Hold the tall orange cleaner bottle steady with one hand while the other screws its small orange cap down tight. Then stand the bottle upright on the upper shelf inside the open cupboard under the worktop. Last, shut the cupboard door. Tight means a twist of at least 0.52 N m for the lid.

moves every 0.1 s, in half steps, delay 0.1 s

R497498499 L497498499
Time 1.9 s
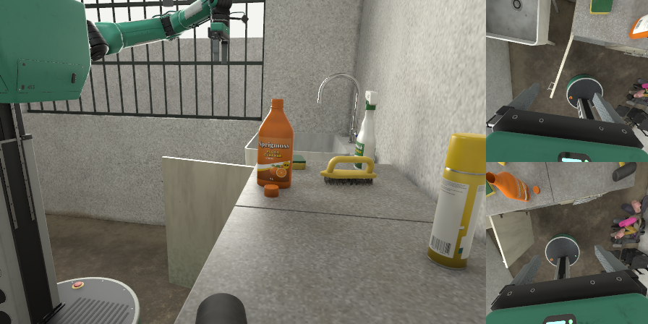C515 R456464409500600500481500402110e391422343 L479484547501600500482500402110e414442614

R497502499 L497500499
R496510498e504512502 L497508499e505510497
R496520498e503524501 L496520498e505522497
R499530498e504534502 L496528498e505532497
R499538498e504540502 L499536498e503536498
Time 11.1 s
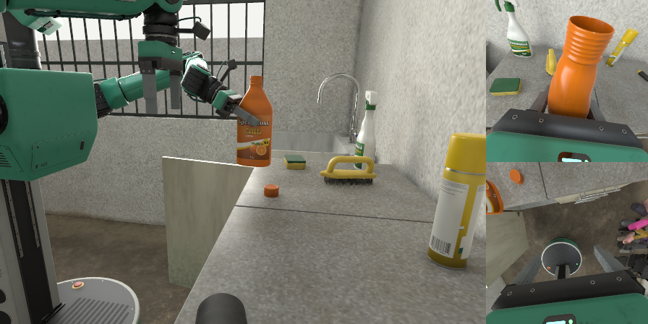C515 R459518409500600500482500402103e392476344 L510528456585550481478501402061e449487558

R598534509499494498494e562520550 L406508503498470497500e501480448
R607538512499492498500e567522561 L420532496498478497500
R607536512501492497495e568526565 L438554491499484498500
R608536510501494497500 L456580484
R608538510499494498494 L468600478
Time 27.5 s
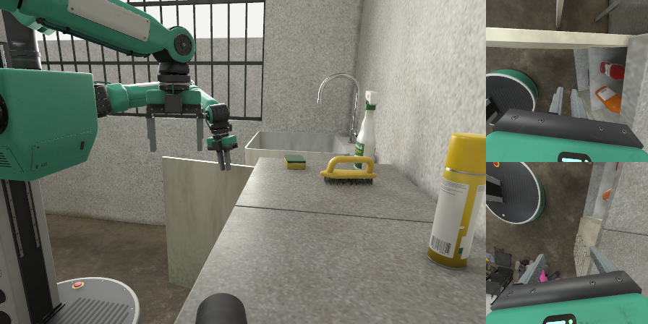C515 R462540412499600500599501513090e393465353 L484584528514599497588486454016e429511604

L471458618501464512500
L473460617501466512500
R499498498 L472462615501466512500
L474480602502470511491
L479514577503478508500
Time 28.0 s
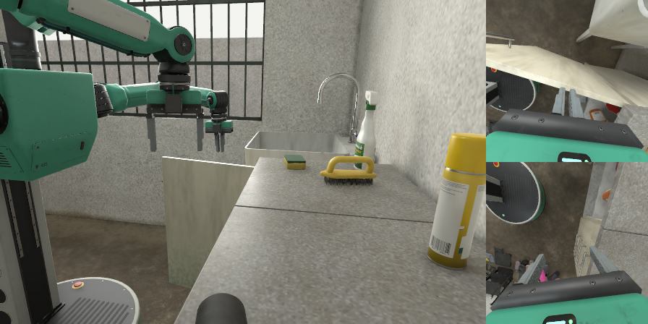C515 R462540412500600500599500513090e393465353 L477573560504600498599496485000e407513622

L487554549503484505500e479512512
L493590522502492503500e503508498
L497596507e514514496
L498578501e514514493
L497550499
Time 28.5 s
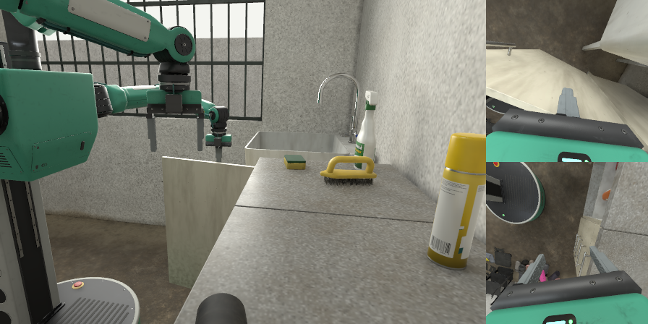C515 R463540412499600500599501513090e393465353 L474593569500600500600500494000e402517625

L499518498
hold
hold
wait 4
L498496497
hold
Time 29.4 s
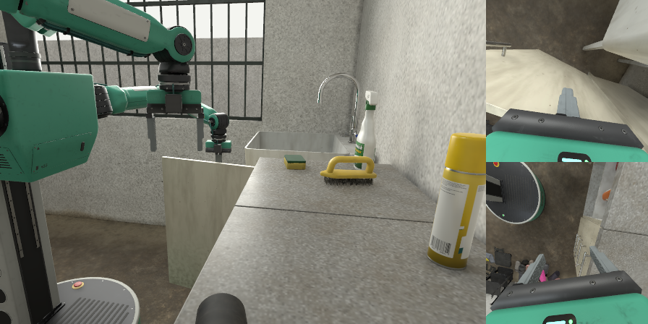C515 R462540412500600500599501513090e393466353 L474598569500600500600500494000e403518624

hold
hold
L489500473
L479500447499496498500
L473498427493486493500
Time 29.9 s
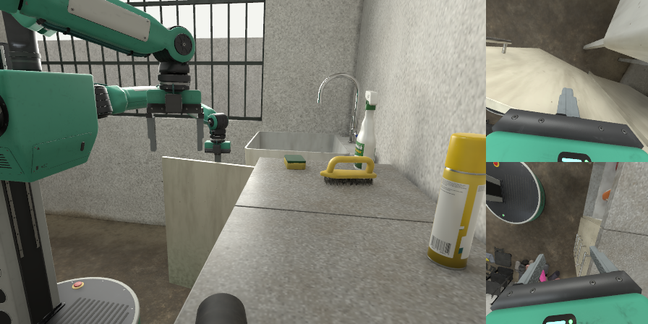C515 R462540412500600500599501513090e393466353 L473598565500600500600500495000e404518624

L473498417489478488500
L472498405486472486500
L481496407484466484500
L489498409486464483500e534498482
L496498408486466483500e546498472
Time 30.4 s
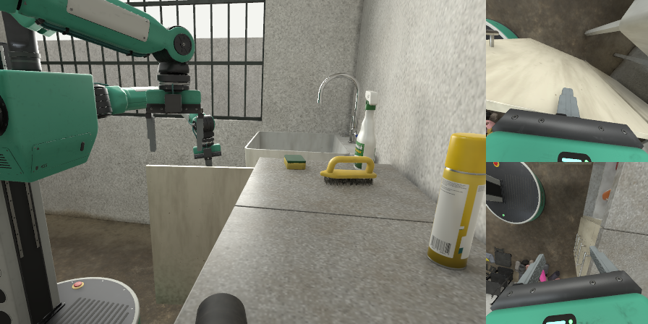C515 R462540412500600500599500513090e393466353 L467598542514599491597488521000e408519621

L504498408483466482500e550502467
L512498410483466482500e555506460
L522496411485466481500
L527498412487468480500
L535498416487468480500
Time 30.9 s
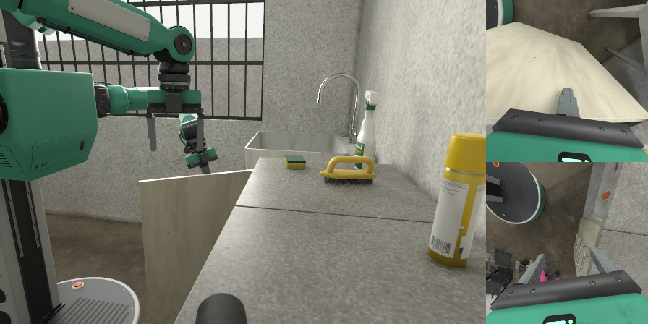C515 R462540412500600500599501513090e393465353 L471598517535592485582477553000e423520611

L543498421485466481500
L549498426485468481500e559520429
L554498433487470480500
L550496445489474481500
L543496457490478485500
